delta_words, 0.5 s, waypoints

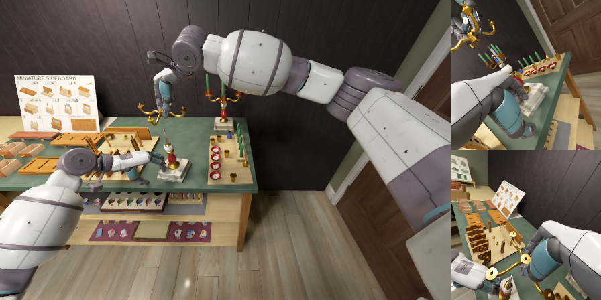R -226 278 565, -25 96 -12, -56 -5 83, 9, tips 21 38 153, 23 79 154, 9 56 79. L -295 521 471, 24 94 23, -69 33 -64, 61, tips 22 -17 153, 30 -99 155, 6 -99 154. Base. Head -24 40. Camera 566, 0 64 77, 100 0 0

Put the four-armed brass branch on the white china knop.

R right 3 down 18 near 32 tipnear 1 close 9t503521494i503481494m500500500 L down 4 tipaway 0 close 1t500501500i500500500m500502501 B500500500
